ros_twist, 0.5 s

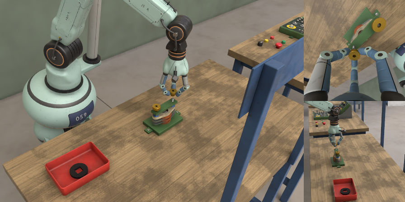R 426 132 132, 0 1 -100, -100 -6 0, 24, tips 0 -20 146, 17 10 146, -17 10 146. Base. Camera 911 -649 791, -47 63 -61, 78 62 5

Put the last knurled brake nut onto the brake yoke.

twist: {linear: {x: 0.000, y: 0.000, z: -0.014}, angular: {x: 0.00, y: 0.00, z: 0.01}}
gripper: {position: 0.009}
thumb: {thumb_x: 0.000, thumb_y: 0.000, thumb_z: 0.000}
index: {index_x: 0.000, index_y: 0.000, index_z: 0.000}
middle: {middle_x: 0.000, middle_y: 0.000, middle_z: 0.000}
cmd_vel: {linear: {x: 0.000, y: 0.000}, angular: {z: 0.000}}
